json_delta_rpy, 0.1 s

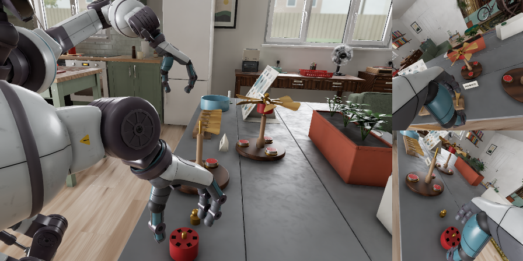R 623 -353 72, 0 0 -100, 90 44 0, 80, tips 21 8 153, 34 108 154, 9 108 154. L 640 198 234, 0 0 -100, -100 -8 0, 52, tips 21 -21 153, 34 -94 155, 9 -94 155. Base. Camera 587 -752 406, 13 93 -34, 99 -12 3

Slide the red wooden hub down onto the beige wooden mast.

{"right": {"position": {"x": 0.0, "y": 0.1, "z": -13.3}, "grip": 0.64, "thumb": {"thumb_x": 0.0, "thumb_y": 5.2, "thumb_z": 0.0}, "index": {"index_x": 0.0, "index_y": -4.5, "index_z": 0.3}, "middle": {"middle_x": 0.0, "middle_y": -3.3, "middle_z": 0.5}}}
